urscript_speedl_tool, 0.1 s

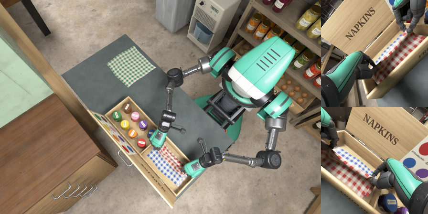R 53 1179 224, 6 98 -17, -57 -11 -81, 0, tips 16 39 124, 17 54 125, 6 44 67, -10 42 59, -21 41 53. L 199 1182 107, -9 99 -5, 88 11 47, 0, tips 16 -53 121, 16 -67 124, 6 -45 63, -10 -43 56, -22 -42 51. Base. Camera 1264, 4 93 37, 100 -5 0

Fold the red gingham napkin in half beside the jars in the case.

speedl(in_tool([-0.005, 0.018, 0.018, 0.00, 0.00, 0.00]), a=5) # right
rq_move(255) # right
set_thumb([0.000, 0.000, 0.000]) # right
set_index([0.000, 0.000, 0.000]) # right
set_middle([0.000, 0.000, 0.000]) # right
set_ring([0.000, 0.000, 0.000]) # right
set_little([0.000, 0.000, 0.000]) # right
speedl(in_tool([-0.001, -0.015, 0.017, 0.00, 0.00, 0.00]), a=5) # left
rq_move(255) # left
set_thumb([0.000, 0.000, 0.000]) # left
set_index([0.000, 0.000, 0.000]) # left
set_middle([0.000, 0.000, 0.000]) # left
set_ring([0.000, 0.000, 0.000]) # left
set_little([0.000, 0.000, 0.000]) # left
set_base([0.000, 0.000, 0.00])
